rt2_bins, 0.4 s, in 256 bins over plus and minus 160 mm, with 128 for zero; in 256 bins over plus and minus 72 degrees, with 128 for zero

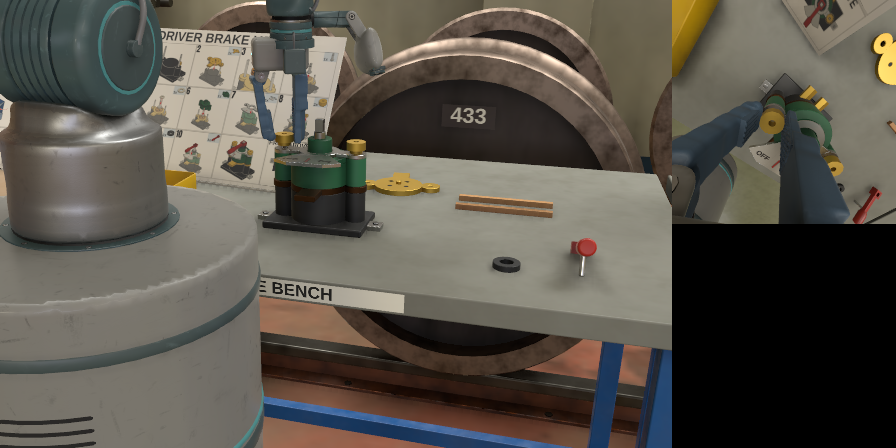R 479 -162 991, 0 -1 -100, 21 -98 1, 28. Camera -670 -273 1251, 94 3 -33, 4 -100 1

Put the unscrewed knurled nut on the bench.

0 135 134 128 127 128 215 209
